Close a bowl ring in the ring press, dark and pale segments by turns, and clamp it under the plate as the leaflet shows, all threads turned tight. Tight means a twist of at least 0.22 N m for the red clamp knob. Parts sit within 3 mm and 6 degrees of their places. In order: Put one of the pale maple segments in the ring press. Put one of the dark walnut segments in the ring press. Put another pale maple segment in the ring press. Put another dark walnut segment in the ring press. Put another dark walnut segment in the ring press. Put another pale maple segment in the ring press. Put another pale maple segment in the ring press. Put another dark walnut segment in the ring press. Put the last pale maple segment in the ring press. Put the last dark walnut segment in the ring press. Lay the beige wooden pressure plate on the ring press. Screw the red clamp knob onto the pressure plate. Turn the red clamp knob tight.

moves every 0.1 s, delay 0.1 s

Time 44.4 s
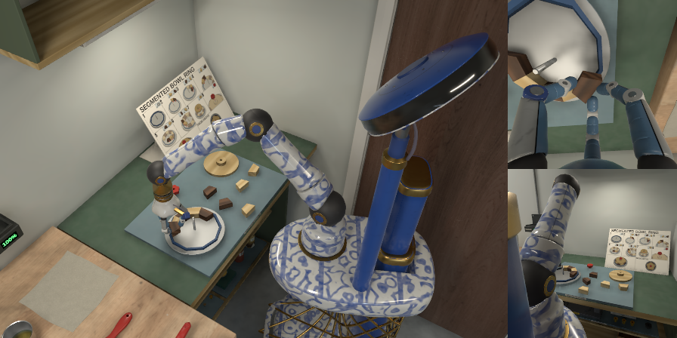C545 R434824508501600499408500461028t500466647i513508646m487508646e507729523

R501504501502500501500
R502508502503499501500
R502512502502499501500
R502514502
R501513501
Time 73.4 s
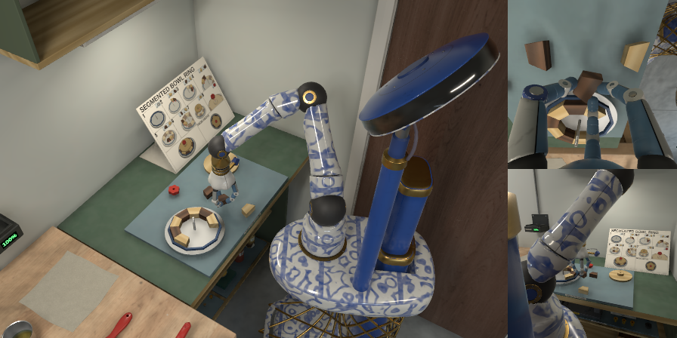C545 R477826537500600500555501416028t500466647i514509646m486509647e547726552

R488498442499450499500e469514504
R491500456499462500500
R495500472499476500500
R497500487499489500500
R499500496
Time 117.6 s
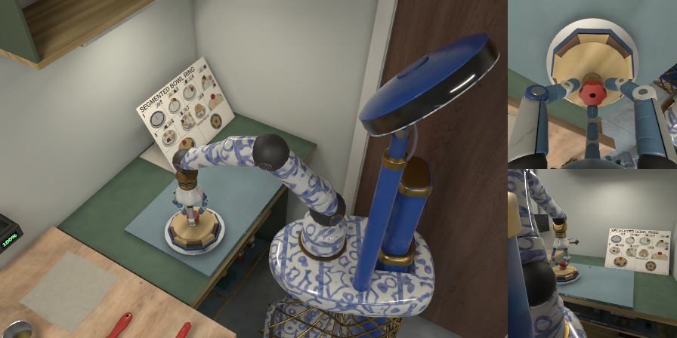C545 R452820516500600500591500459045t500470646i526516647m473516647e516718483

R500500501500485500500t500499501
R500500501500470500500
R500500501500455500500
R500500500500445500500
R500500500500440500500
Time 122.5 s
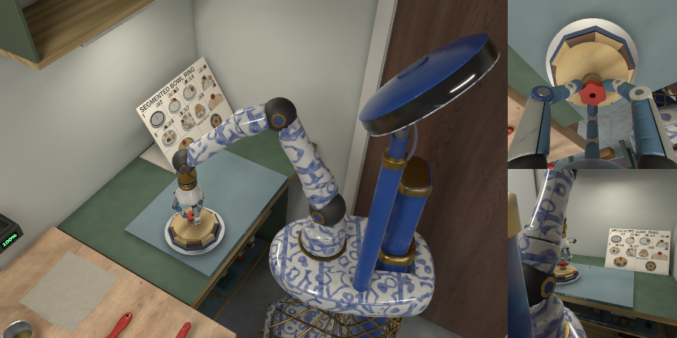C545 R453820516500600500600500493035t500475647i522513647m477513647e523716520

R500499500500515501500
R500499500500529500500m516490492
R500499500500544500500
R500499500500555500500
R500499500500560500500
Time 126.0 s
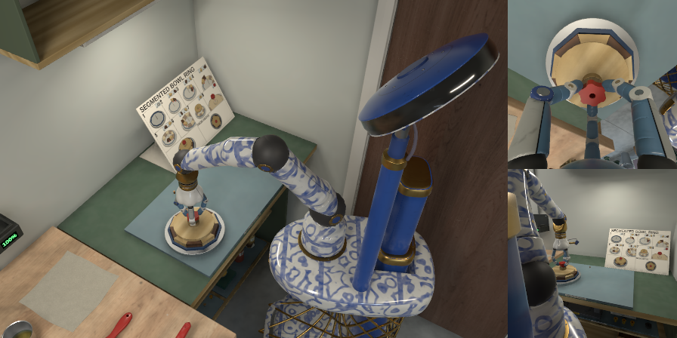C545 R453820516499600500592500460035t500475646i521512646m477513646e515718482

hold
Rt500509496i489494495m512493495
Rt500503499i497498499m504498499
Rt500499500i501500500m499500500
Rt500498500i501500500m499500500
Rt500498500i501500500m499501500
Rt500498500i502501500m499501500
Rt500496500i504502500m497502500
Rt500496500m497502500
hold
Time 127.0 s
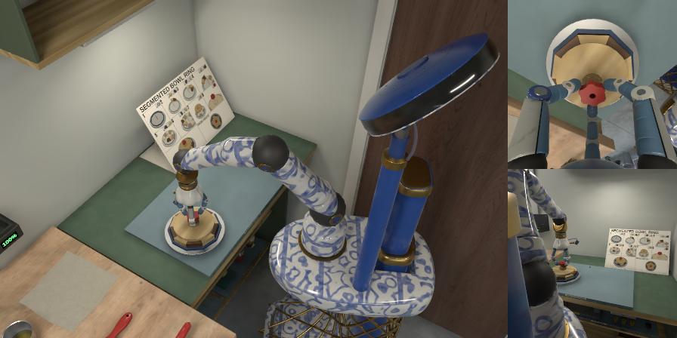C545 R453820517499600500591500460042t500471647i525514647m474515647e515718482

Rm500500499
R500500500500497500500m501500500
R500500500500485500500i501500500e498502495
R500500500500471500500
R501500499500456500500
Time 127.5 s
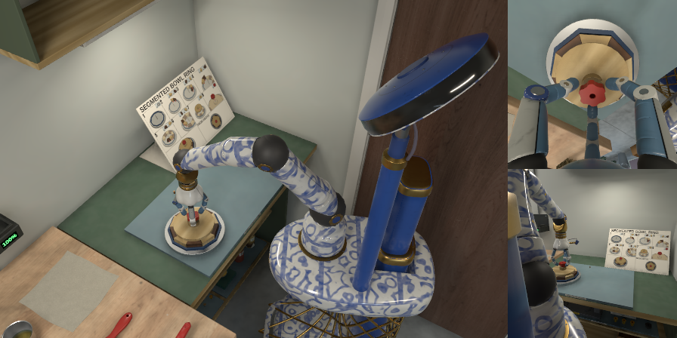C545 R453820517499600500595500468047t500468647i527516647m472516647e515718482

R501499500500445500500
R500499500500440500500
R500500500500439500500
R500500500500439500500
R500499500500439500500
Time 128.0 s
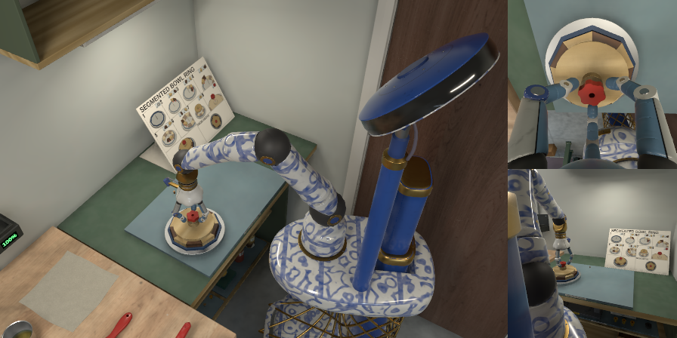C545 R453820516500600500581500558048t500468647i528516647m473516647e517716488

R500499500500439500500
R500500500500439500500
R500500500500439500500
R500500500500439500500
R500500500500440500500
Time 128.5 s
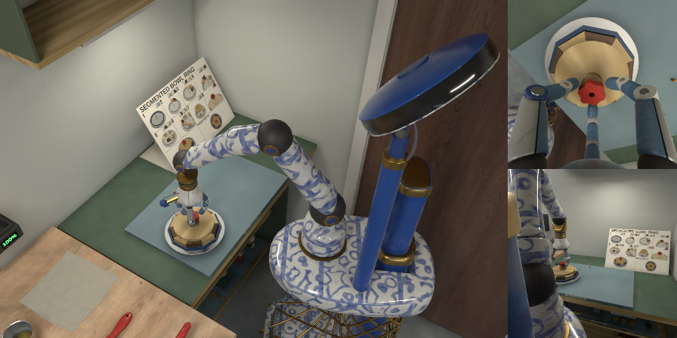C545 R453820516500600500485500599048t500468647i528516647m473516647e519714494

R500500500500440500500
R500499500500439499500
R500499500500439499500
R500500500500440500500
R500500500500440500500
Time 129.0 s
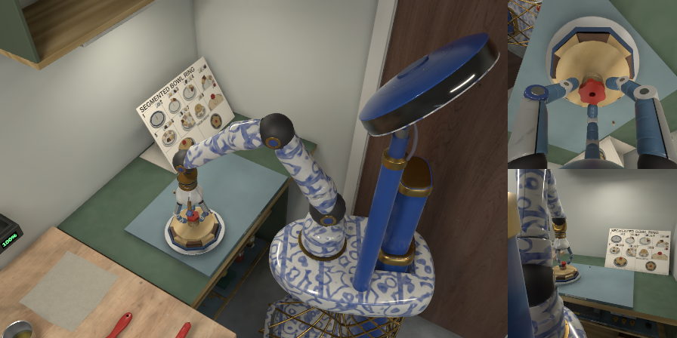C545 R453820516500600500405500532048t500468647i528516647m473516647e520714500

R500500500500439500500
R500500500500439499500
R500500500500439499500
R500500501500439500500
R500500500500439500500
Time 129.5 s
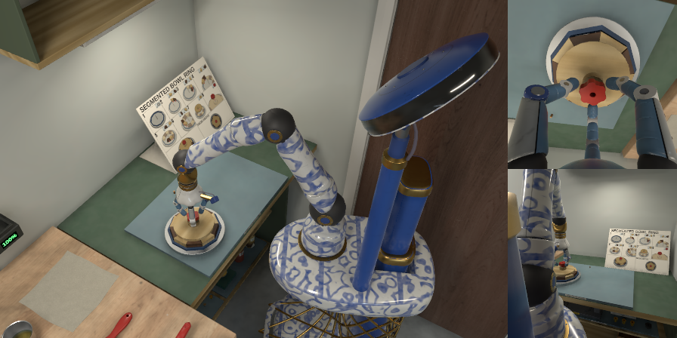C545 R453820516500600500428500430048t500468647i528516647m473516647e521714505

R500499500500440500500
R500499500500439500500
R500500500500439500500
R500500500500439500500
R500500500500439500500
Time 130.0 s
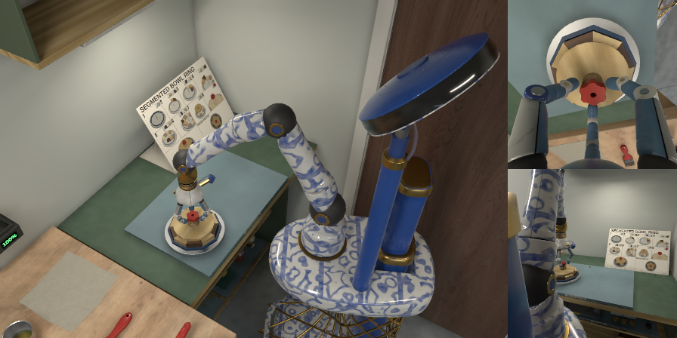C545 R453820516500600500530500404048t500468647i528516647m473516647e522714511

R501500500500440500500
R501500500500442500500
R500500500500451500500
R500500500500464500500
R500500500500481500500
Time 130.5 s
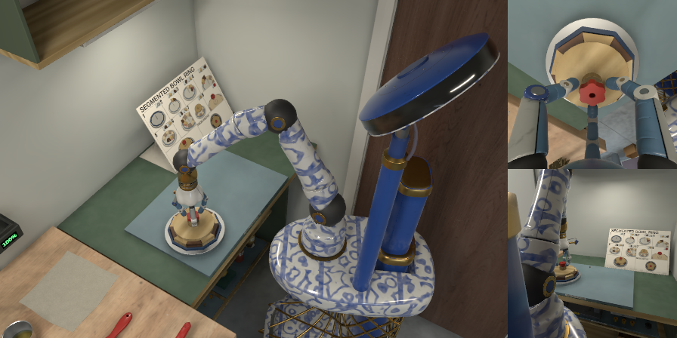C545 R453820516500600500597500476048t500468647i528516647m473516647e522715517

hold
hold
R500499500500500500500
hold
R500500500t500503500i496498500m503498500
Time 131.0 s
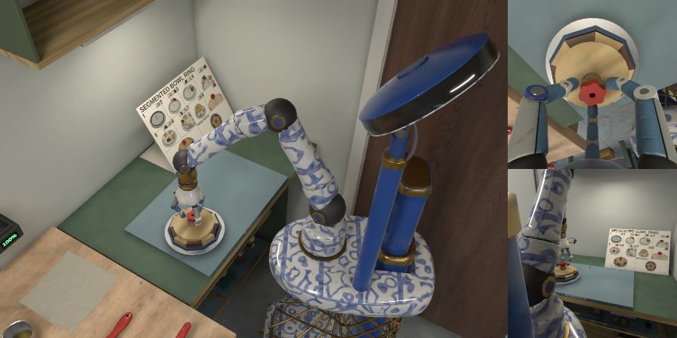C545 R453820516500600500600500494048t500468647i528516647m473516647e523716518

Rt500505500i495498500m505497500
Rt500505500i495497500
Rt500505500i495497500m505497500
Rt500505500i498499500m500499500
Rt500504499i494497498m506496498
Rt500508496i488493494m512493494
Rt500513494i483490491m518489491
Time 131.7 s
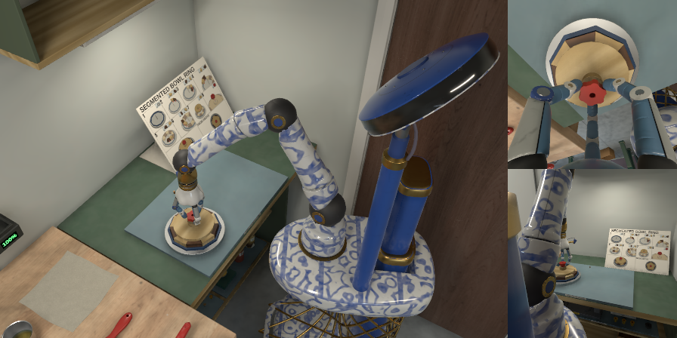C545 R453820516500600500600500493038t500474647i523514647m476514647e522716518

R500500500500503500500
R500499500500515500500m517491492
R500499500500529500500
R500499500500544500500
R500499500500555500500
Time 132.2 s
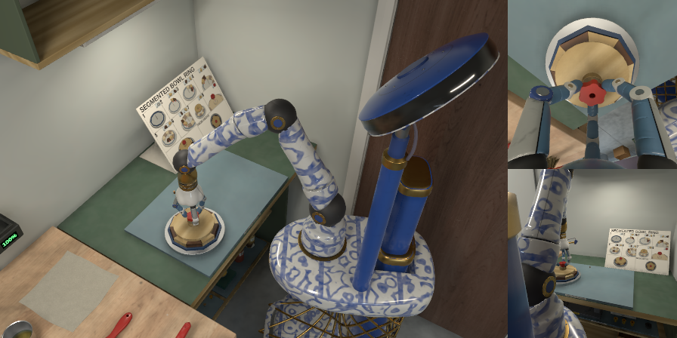C545 R453820516500600500596500473035t500475646i522512646m478514646e522715517

R500499500500560500500
R500499501500561500500
R500499501500561500500i483492492m515489493
R500499500500561500500
R500499500500561500500
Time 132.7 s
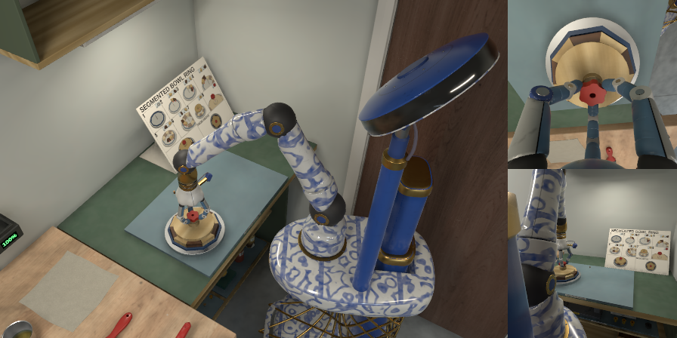C545 R453820516500600500525500403035t500475646i523512646m478514646e522714511

R500499500500561500500
R500499501500561500500
R500499501500561500500
R500499501500561500500i482493492
R500499501500561500500
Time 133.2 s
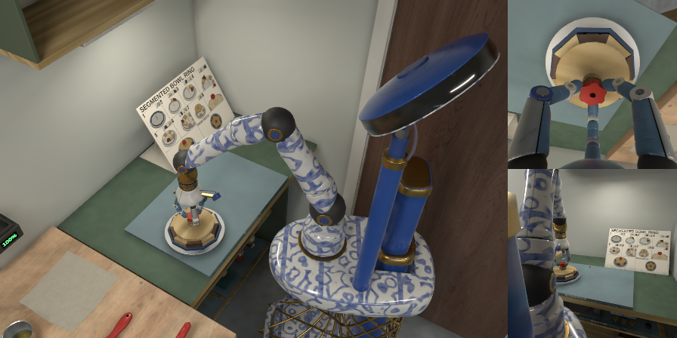C545 R453820516500600500425500434035t500475646i523512646m478514646e521714506

R500499501500561500500
R500499500500561500500
R500499501500561500500
R500499501500561500500
R500499501500561500500
